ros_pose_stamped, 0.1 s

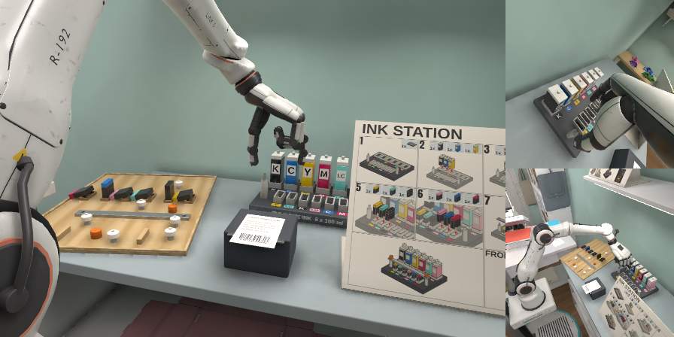R 737 -121 137, 4 0 -100, 33 -94 1, 68, tips 21 5 177, 21 127 178, 8 62 105, -14 57 94, -31 56 84. Base. Camera -72 -251 347, 93 23 -28, 24 -97 2
pose: {position: {x: 0.7368, y: -0.1210, z: 0.1368}, orientation: {x: 0.985, y: 0.169, z: 0.021, w: 0.002}}
gripper: {position: 0.0678}
thumb: {thumb_x: 0.0213, thumb_y: 0.0054, thumb_z: 0.1770}
index: {index_x: 0.0215, index_y: 0.1268, index_z: 0.1784}
middle: {middle_x: 0.0084, middle_y: 0.0622, middle_z: 0.1051}
ring: {ring_x: -0.0139, ring_y: 0.0568, ring_z: 0.0935}
little: {little_x: -0.0305, little_y: 0.0559, little_z: 0.0840}
base: {forward: 0.0000, left: 0.0000, turn_left: 0.000}

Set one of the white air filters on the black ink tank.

pose: {position: {x: 0.7310, y: -0.0681, z: 0.1347}, orientation: {x: 0.972, y: 0.233, z: 0.013, w: -0.002}}
gripper: {position: 0.0679}
thumb: {thumb_x: 0.0214, thumb_y: 0.0054, thumb_z: 0.1770}
index: {index_x: 0.0215, index_y: 0.1270, index_z: 0.1784}
middle: {middle_x: 0.0084, middle_y: 0.0622, middle_z: 0.1052}
ring: {ring_x: -0.0140, ring_y: 0.0568, ring_z: 0.0929}
little: {little_x: -0.0302, little_y: 0.0560, little_z: 0.0842}
base: {forward: -0.0001, left: -0.0001, turn_left: 0.000}
